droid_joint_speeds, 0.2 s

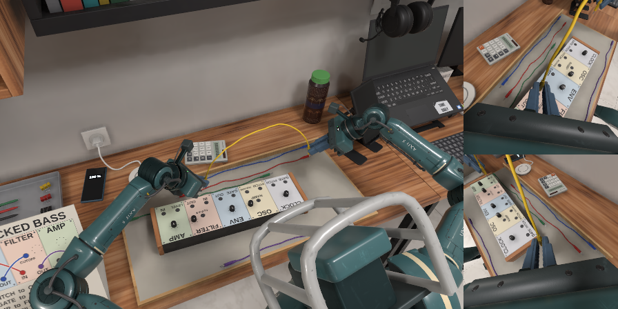R joints 98 65 -80 94 -64 69 -35, 528 -248 181, 35 59 -73, 89 -44 7, 8. L joints 100 49 -83 103 -76 61 -11, 517 104 171, 33 -58 -74, -89 -45 -5, 8. Torso joints 192. Base. Camera -104 229 919, 66 -23 -71, -32 -95 0

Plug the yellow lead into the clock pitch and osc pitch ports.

[-0.34, 0.53, 0.12, 0.64, 0.31, -0.76, 0.13, 1.00, -0.25, 0.10, 0.02, 0.58, -0.44, -0.85, 0.75, 1.00, 0.000, 0.000, 0.000, 0.00]
